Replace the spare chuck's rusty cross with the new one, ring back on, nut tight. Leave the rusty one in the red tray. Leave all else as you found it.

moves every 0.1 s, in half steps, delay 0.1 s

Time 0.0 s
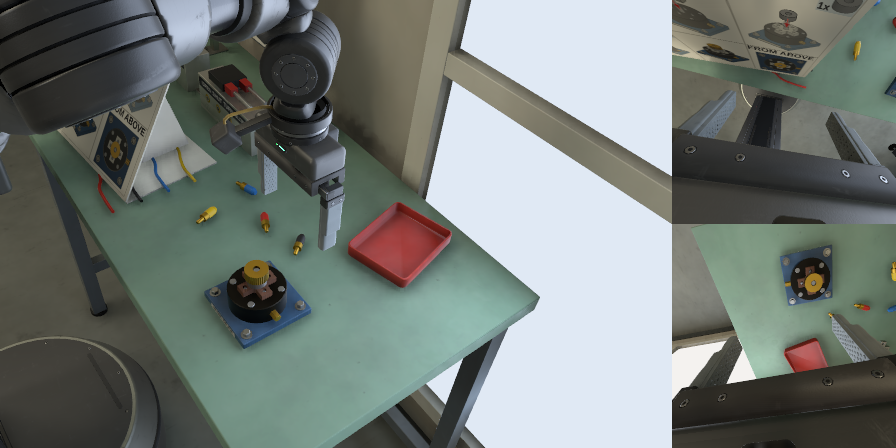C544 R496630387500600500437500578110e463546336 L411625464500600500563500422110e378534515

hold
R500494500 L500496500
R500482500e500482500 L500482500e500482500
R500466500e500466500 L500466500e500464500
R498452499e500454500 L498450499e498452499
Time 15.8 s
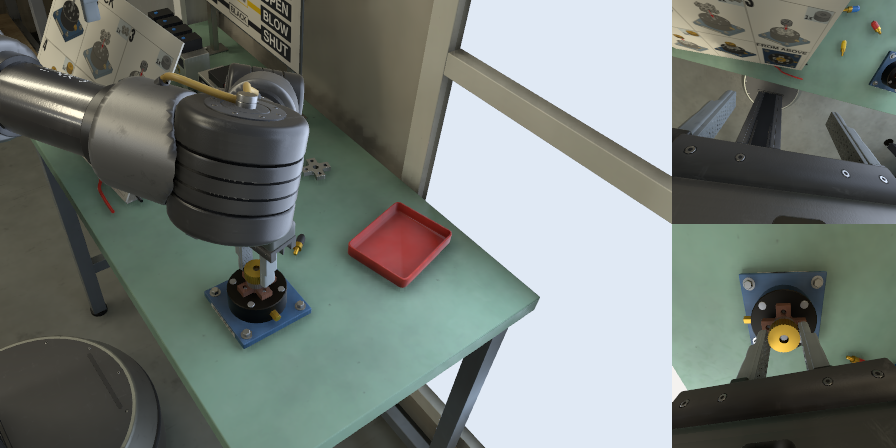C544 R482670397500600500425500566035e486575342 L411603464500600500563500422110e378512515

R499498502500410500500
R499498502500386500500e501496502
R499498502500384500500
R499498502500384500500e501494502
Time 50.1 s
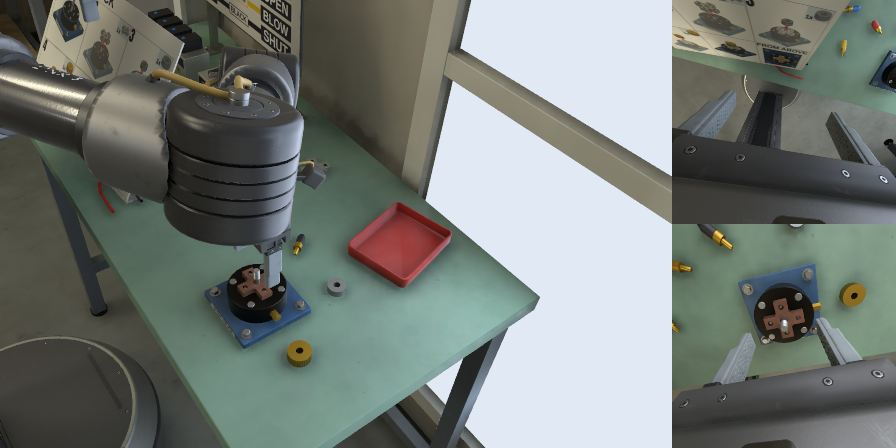C544 R481666397501600500560499420075e485574341 L411603464500600500563500422110e378512515

R500548500
R500532500
R498518499
hold
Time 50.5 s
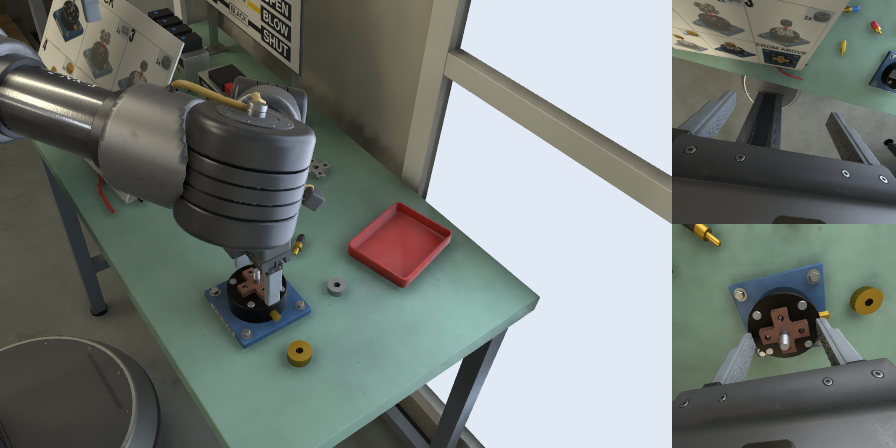C544 R482675397500600499560500420075e486578344 L411603464500600500563500422110e378512515

hold
hold
R502500501500500500472
hold
hold
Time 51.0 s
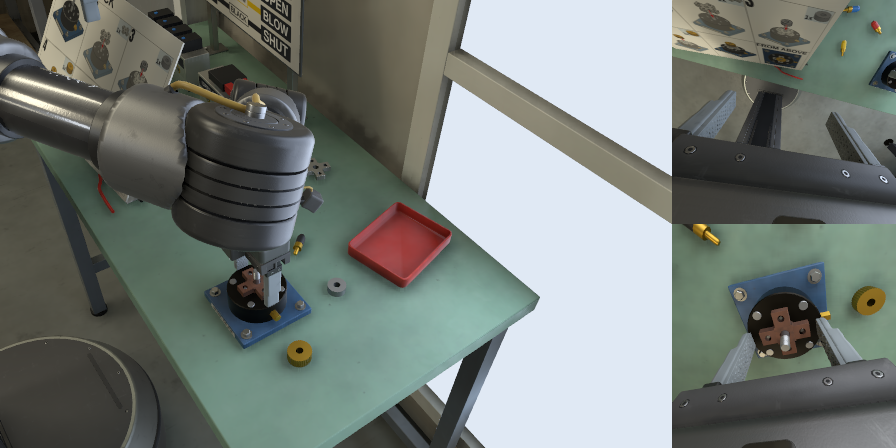C544 R482675397500600500560500420072e486578344 L411603464500600500563500422110e378512515

hold
hold
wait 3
R498482499
R498462499
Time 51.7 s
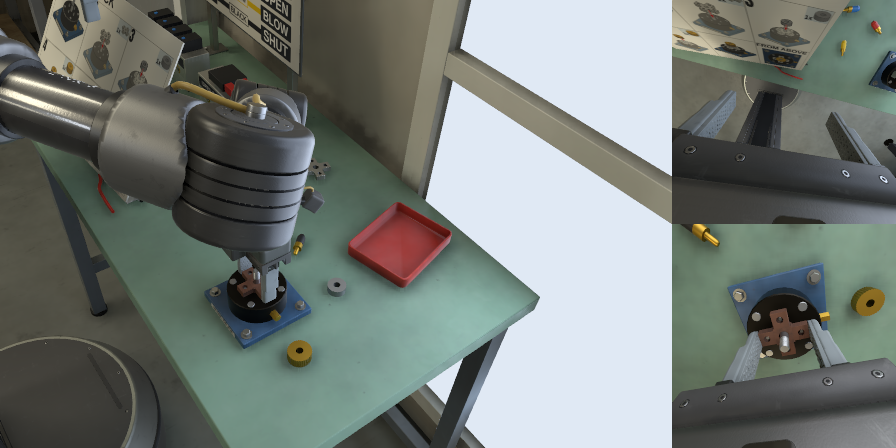C544 R482675397500600500560500420057e486578344 L411603464500600500563500422110e378512515

R498438501
R505428504500502500500
R534438520500508500500
R567462541500516500500
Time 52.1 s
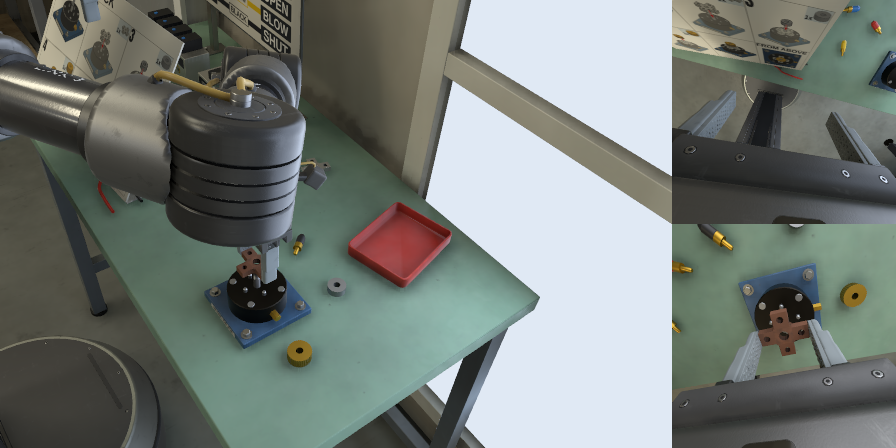C544 R483663397500600500560500420057e485574341 L411603464500600500563500422110e378512515

R590484556500520500500e522480561
R597498560498522499500
R595504559500522500500
R594504557501522498500
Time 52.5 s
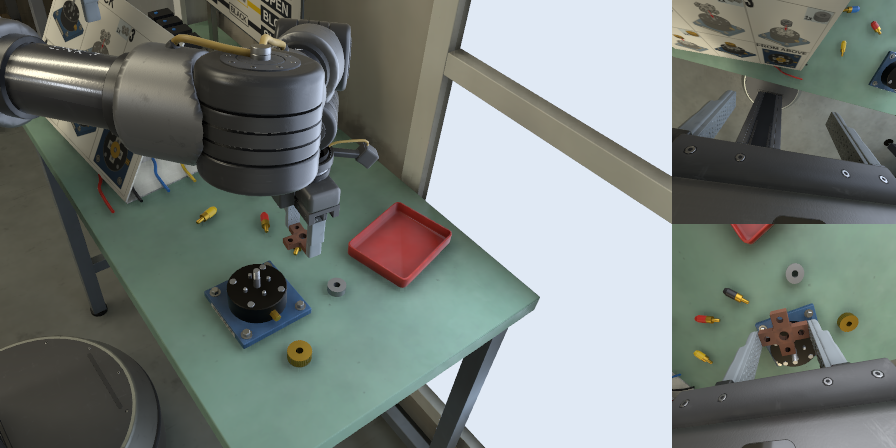C544 R500660408499600499548500412057e489570351 L411603464500600500563500422110e378512515

R592506554501520498500
R594508557501520498500
R594514557501520498500
R594518557499522498500
